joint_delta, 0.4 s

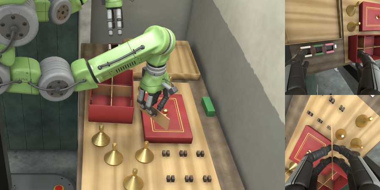R joints -12 -25 88 52 119 148 -85, 472 -116 956, 5 0 -100, -80 -60 -4, 0, tips 19 -6 146, 18 6 146, -18 5 146, -18 -7 146. L joints 46 -30 91 52 125 165 152, 378 396 959, 14 -28 -95, -12 -96 27, 126, tips 18 74 147, 18 -74 147, -18 -74 147, -18 74 147. Torso joints 718. Base. Camera 262 -1077 1762, 14 78 -61, 99 -9 11

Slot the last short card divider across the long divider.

R384448515547474530416500t500528483i500461472m500463472r500536474 L500498507495500500500500 T498 B500500500
